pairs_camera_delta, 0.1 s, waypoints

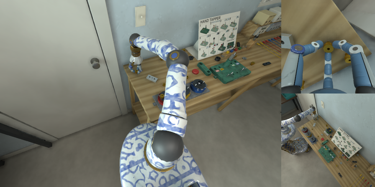R -30 -178 914, 0 56 83, -61 -66 45, 25, tips 0 -22 147, 18 10 147, -17 10 147. Base. Head -22 55. Camera 675, 0 -57 -82

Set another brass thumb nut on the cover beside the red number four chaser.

position x=+0 y=+0 z=+0 grip=-9 thumb thumb_x=+0 thumb_y=+6 thumb_z=-1 index index_x=-2 index_y=-1 index_z=+0 middle middle_x=+2 middle_y=-1 middle_z=+0 | base forward=+0 left=+0 turn_left=+0.0 | head pan=+0.2 tilt=+0.0
